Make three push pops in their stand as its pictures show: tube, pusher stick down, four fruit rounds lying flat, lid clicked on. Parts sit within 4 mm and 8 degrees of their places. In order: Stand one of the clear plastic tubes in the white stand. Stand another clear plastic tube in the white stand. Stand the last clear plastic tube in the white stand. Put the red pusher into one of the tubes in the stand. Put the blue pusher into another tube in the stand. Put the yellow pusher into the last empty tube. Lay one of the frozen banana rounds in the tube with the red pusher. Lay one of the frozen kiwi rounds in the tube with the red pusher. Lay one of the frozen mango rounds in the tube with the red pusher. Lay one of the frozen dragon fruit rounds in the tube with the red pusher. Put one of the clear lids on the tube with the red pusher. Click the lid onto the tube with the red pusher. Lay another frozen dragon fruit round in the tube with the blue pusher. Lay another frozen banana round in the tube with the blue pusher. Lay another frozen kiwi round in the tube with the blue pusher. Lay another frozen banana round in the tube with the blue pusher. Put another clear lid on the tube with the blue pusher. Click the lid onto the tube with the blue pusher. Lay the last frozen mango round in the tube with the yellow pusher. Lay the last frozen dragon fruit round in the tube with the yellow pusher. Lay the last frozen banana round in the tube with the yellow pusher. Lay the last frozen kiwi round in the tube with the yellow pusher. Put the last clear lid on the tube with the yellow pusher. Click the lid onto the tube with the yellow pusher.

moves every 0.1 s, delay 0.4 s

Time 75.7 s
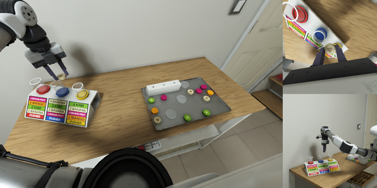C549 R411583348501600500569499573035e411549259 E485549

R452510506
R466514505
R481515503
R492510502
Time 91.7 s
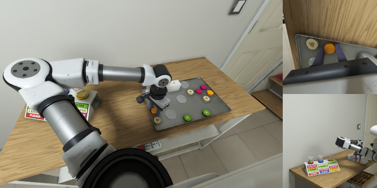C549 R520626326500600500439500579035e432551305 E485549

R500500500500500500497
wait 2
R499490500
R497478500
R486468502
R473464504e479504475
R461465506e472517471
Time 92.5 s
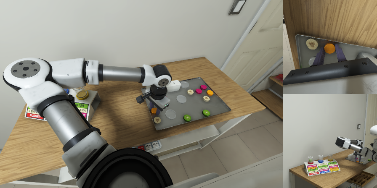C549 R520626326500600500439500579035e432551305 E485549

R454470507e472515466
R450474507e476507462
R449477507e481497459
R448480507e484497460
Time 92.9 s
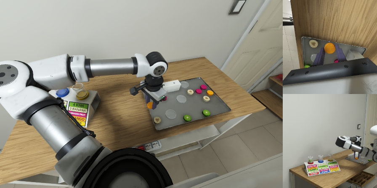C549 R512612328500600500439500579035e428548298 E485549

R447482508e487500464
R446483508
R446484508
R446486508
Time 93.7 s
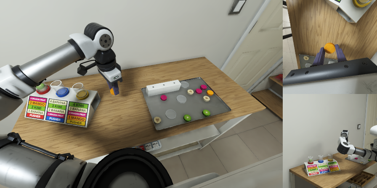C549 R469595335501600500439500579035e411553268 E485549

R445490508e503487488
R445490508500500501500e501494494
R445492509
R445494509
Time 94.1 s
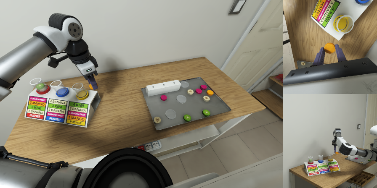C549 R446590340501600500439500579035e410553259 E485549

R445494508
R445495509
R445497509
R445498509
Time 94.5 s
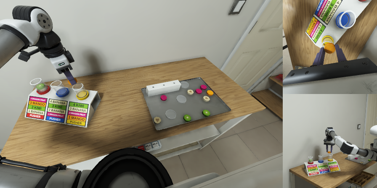C549 R423586344501600500439500579035e410550256 E485549

R445500509
R447503509
R452508508
R466511506
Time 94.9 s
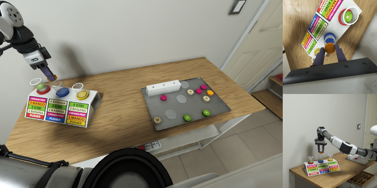C549 R400585348501600500439500579035e410551260 E485549

R479513504
R491509503
R497504502
hold
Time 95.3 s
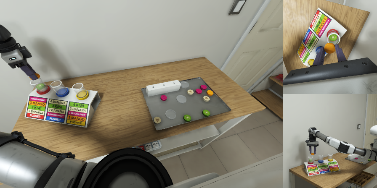C549 R379586351501600500439501579035e412552269 E485549

hold
hold
hold
R500504500
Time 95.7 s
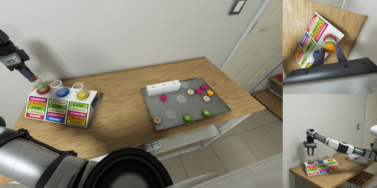C549 R375589352500600500439500579035e412554272 E485549

R500509500
R500511500
R500509500500500500511
R500505500
R500502500
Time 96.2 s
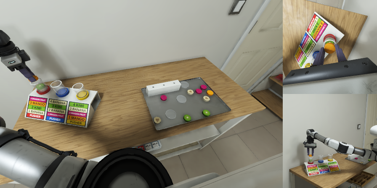C549 R376590352500600500439500579035e412554272 E485549

hold
hold
hold
hold
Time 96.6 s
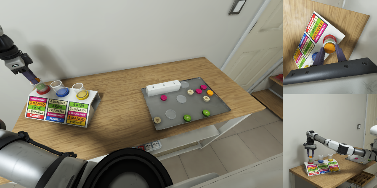C549 R376594352500600500439500579041e411556271 E485549

R502490500
R507481500
R525481502
R542488503
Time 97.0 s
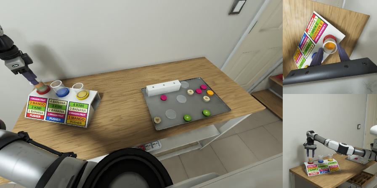C549 R376594352500600500439500579046e411556271 E485549

R553494503
R556497503
R557501504
R558503504
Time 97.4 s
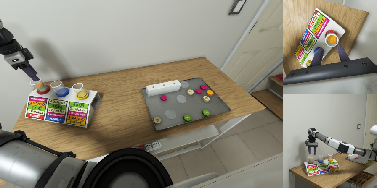C549 R380588353500600500439500579046e412553271 E485549

R558504504
R558504504
R558505504
R557506504
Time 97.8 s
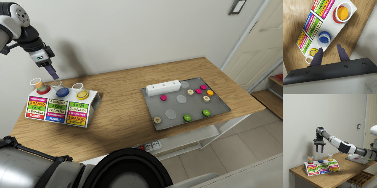C549 R402586353499600500439499579046e411552266 E485549

R557506503
R557506504
R557507504
R557507504
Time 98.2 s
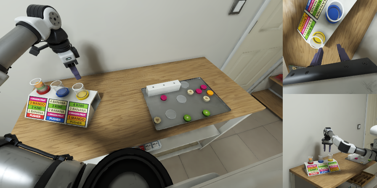C549 R430588354499600500439499579046e412551267 E485549

R557508504
R557508503
R556508504
R556508504
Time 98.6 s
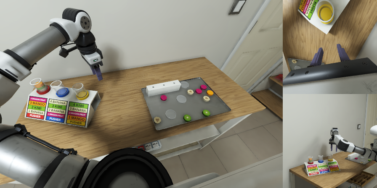C549 R451591355499600500439500579046e414549273 E485549

R557508504
R557509503
R556509503
R556509503e524508536
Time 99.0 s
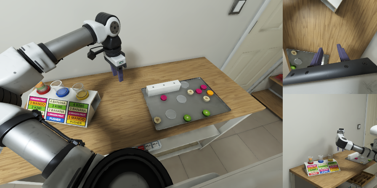C549 R477594356499600500439500579046e420547284 E485549

R556509504e526516539
R556510504500500499500e530512537
R556510504e534504533
R556510503
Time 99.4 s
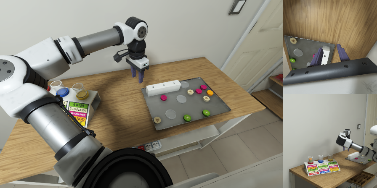C549 R501598356499600500439500579046e429545298 E485549

R556511504
R556511504
R556511504
R556512503501500499500
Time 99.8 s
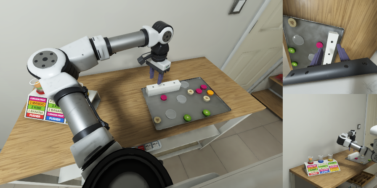C549 R525602357500600499439500579046e442548313 E485549

R556513503
R555514503
R555515504
R554516504
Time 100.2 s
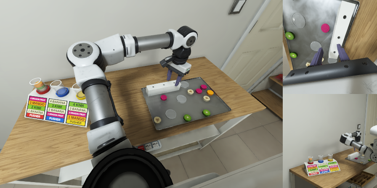C549 R548607358499600499439500579046e461549324 E485549

R552517503
R547519503
R534519502
R520516502
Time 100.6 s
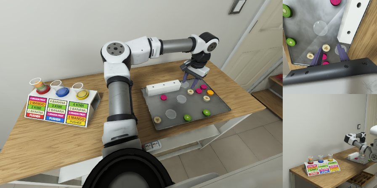C549 R571613359500600500439500579046e481552331 E485549

R508509501
hold
R500500500
hold
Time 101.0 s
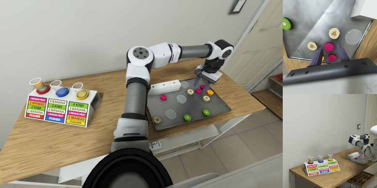C549 R588621359499600500439500579046e500557334 E485549

R500501500500500500497
R500505500
R500509501
R500510501
R500509500
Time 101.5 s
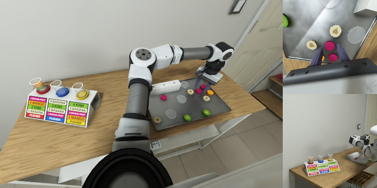C549 R590622359500600500439500579046e502559334 E485549

R500506500
hold
hold
R500499500500500500497
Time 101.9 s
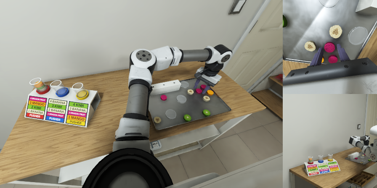C549 R590625359500600500439500579046e502560334 E485549

hold
R500500500500500500497
hold
R500500500500500500497
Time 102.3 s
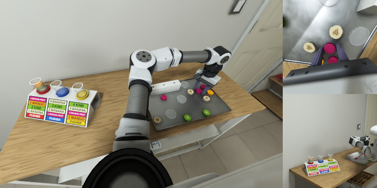C549 R590627359500600500439500579039e502561335 E485549

hold
R499498500500500500497
R497490500
R493480499500500500497
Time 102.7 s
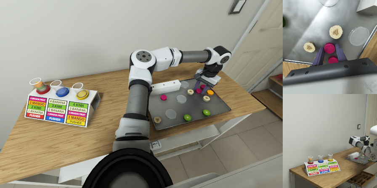C549 R590626359500600500439500579035e502561335 E485549

R479474498
R463472497
R452475498
R448478497
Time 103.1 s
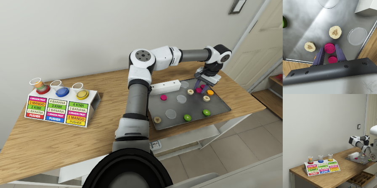C549 R589624359500600500439500579035e501560334 E485549

R446482496
R445483496
R444485496
R444486497
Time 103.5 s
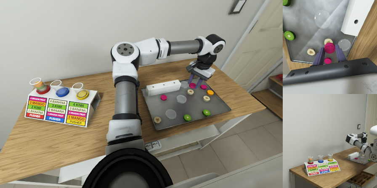C549 R573613359500600500439500579035e488553333 E485549

R445487497
R444488497
R444489496e457501474
R444489496
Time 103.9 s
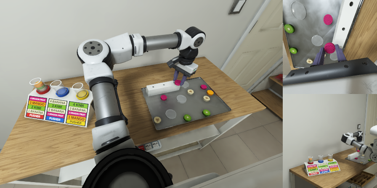C549 R553607358500600501439500579035e467549327 E485549

R444489497
R444489497
R444490496
R443491496
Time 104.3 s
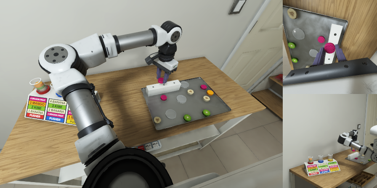C549 R527601357501600501439500579035e448547316 E485549

R443491497
R444491497
R444492496
R443492496
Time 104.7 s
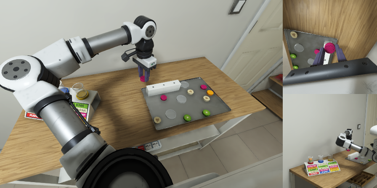C549 R503596356501600500439500579035e432548303 E485549

R443492497
R443492497499500501500
R443493496
R443493496
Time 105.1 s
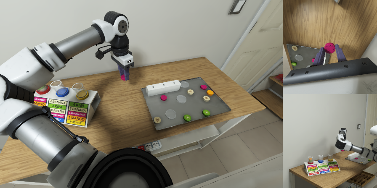C549 R479593356501600500439500579035e421550289 E485549

R444493497e494492474
R444494497e497489477
R443494496
R443495496
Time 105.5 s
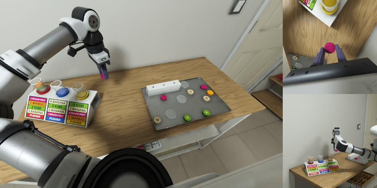C549 R458590355501600500439501579035e415552278 E485549

R443495496
R443496496
R443496496
R443497497
